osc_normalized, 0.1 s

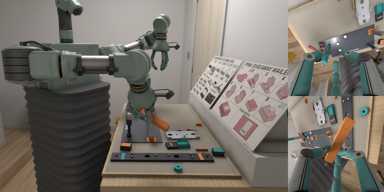R 538 -70 201, -17 52 -83, -15 -85 -50, 14, tips 0 -24 146, 7 8 142, -5 8 143. L 354 362 322, 0 0 -100, 72 -69 0, 32, tips 0 24 147, 21 -12 146, -21 -12 147. Base. Camera 904 -648 455, -53 81 -25, 84 55 1

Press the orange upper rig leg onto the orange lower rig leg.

[-0.018, 0.041, 0.082, 0.047, 0.134, -0.086, 0.71, 0.000, 0.000, 0.000, 0.006, -0.002, 0.001, 0.000, 0.000, 0.000, 0.000, 0.000, 0.000, 0.000, 0.000, 0.000, 0.54, 0.000, 0.000, 0.000, 0.000, 0.000, 0.000, 0.000, 0.000, 0.000, 0.000, 0.000, 0.000]
